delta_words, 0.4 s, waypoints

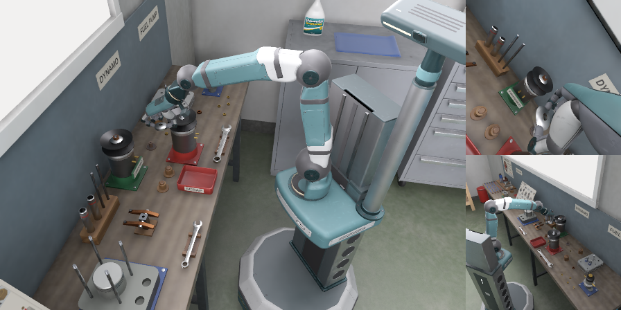R -235 773 958, 1 99 15, -100 0 5, 23, tips 17 21 107, 17 72 107, 6 45 62. Base. Camera 986, 1 68 73, 100 -1 0

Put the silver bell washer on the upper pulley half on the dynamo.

R right 30 down 1 away 88 cw 11 close 15t500508498i501493498m500500500 B500500500
